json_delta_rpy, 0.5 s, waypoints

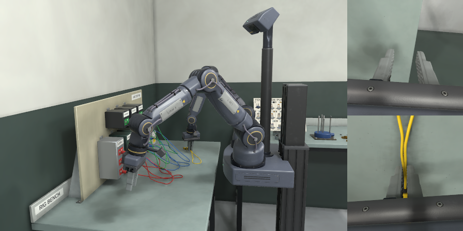R 412 -387 25, 9 -18 -98, 88 48 0, 6. L 486 569 163, 21 0 -98, 1 100 0, 34. Base. Camera 137 1500 574, 20 -97 -16, -98 -20 -2

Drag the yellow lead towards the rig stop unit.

{"right": {"position": {"x": 1.1, "y": -2.1, "z": -5.5}, "rotation": {"roll": 0.0, "pitch": -0.2, "yaw": 0.9}}, "left": {"position": {"x": -0.2, "y": 0.3, "z": 0.0}}, "base": {"forward": -0.1, "left": 0.0, "turn_left": 0.0}}
